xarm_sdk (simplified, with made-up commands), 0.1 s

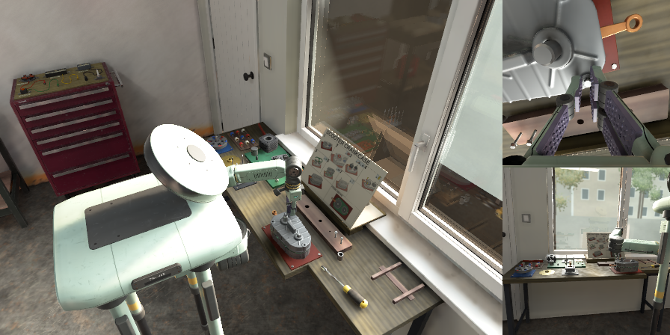R 606 209 99, 0 -1 -100, 25 97 -1, 10. Base. Camera -6 -764 1209, 32 73 -60, 90 -43 -4
arm.set_servo_cartesian([605.6, 208.7, 99.4, -179.5, -0.1, 165.4])
arm.set_gripper_position(71)
base.move(0.0, 0.0, 0.0)

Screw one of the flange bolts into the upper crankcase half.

arm.set_servo_cartesian([606.8, 209.5, 99.4, -179.9, 0.4, 165.4])
arm.set_gripper_position(247)
base.move(0.1, 0.1, 0.0)
